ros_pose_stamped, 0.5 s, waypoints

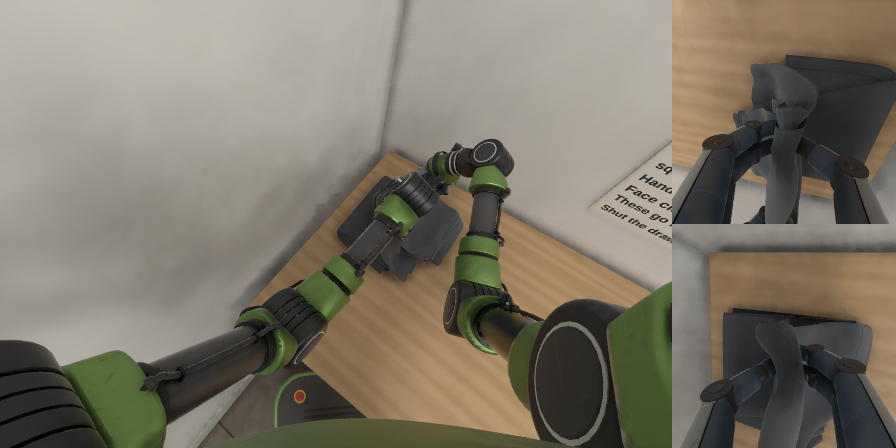R 637 -326 947, 23 5 -97, -52 -84 -17, 5, tips 0 -9 142, 12 13 145, -12 13 146. L 504 -202 947, -1 -25 -97, 72 67 -18, 5, tips 0 10 142, 12 -12 145, -12 -13 145. Base. Head -5 60. Camera 101 -8 1705, 50 -4 -87, -9 -100 0
right_pose: {position: {x: 0.6371, y: -0.3259, z: 0.9468}, orientation: {x: -0.953, y: 0.279, z: -0.102, w: 0.058}}
right_gripper: {position: 0.0050}
right_thumb: {thumb_x: 0.0000, thumb_y: -0.0090, thumb_z: 0.1419}
right_index: {index_x: 0.0115, index_y: 0.0128, index_z: 0.1453}
right_middle: {middle_x: -0.0115, middle_y: 0.0134, middle_z: 0.1458}
left_pose: {position: {x: 0.5036, y: -0.2023, z: 0.9468}, orientation: {x: 0.388, y: 0.913, z: -0.118, w: 0.044}}
left_gripper: {position: 0.0054}
left_thumb: {thumb_x: 0.0000, thumb_y: 0.0101, thumb_z: 0.1421}
left_index: {index_x: 0.0115, index_y: -0.0120, index_z: 0.1450}
left_middle: {middle_x: -0.0115, middle_y: -0.0130, middle_z: 0.1452}
base: {forward: 0.0000, left: 0.0000, turn_left: 0.000}
head: {pan: -0.086, tilt: 1.047}

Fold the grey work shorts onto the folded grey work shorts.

right_pose: {position: {x: 0.6668, y: -0.2941, z: 0.9102}, orientation: {x: -0.959, y: 0.267, z: -0.084, w: 0.051}}
right_gripper: {position: 0.0000}
right_thumb: {thumb_x: 0.0000, thumb_y: 0.0074, thumb_z: 0.1335}
right_index: {index_x: 0.0115, index_y: -0.0028, index_z: 0.1389}
right_middle: {middle_x: -0.0115, middle_y: -0.0029, middle_z: 0.1387}
left_pose: {position: {x: 0.5327, y: -0.1705, z: 0.9101}, orientation: {x: 0.384, y: 0.916, z: -0.112, w: 0.041}}
left_gripper: {position: 0.0000}
left_thumb: {thumb_x: 0.0000, thumb_y: -0.0080, thumb_z: 0.1330}
left_index: {index_x: 0.0115, index_y: 0.0027, index_z: 0.1386}
left_middle: {middle_x: -0.0115, middle_y: 0.0025, middle_z: 0.1383}
head: {pan: -0.084, tilt: 1.047}
